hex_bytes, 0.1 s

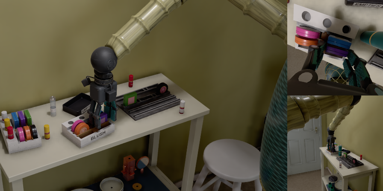R -88 889 1280, 0 100 0, 71 0 70, 60. Base. Camera 953, 3 52 85, 100 -6 0

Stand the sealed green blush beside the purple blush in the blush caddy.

7FB8067A8800800800764800800800
